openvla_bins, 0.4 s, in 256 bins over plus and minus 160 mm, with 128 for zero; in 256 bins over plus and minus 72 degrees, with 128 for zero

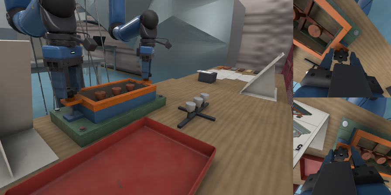R -225 -21 440, -6 93 36, 17 -34 92, 54. L -2 -107 695, -5 93 36, 17 -35 92, 54. Base. Camera 279, 5 -93 -36

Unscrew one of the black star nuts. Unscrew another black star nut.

128 128 128 128 128 128 26 128 128 128 128 128 128 43 128 128 128
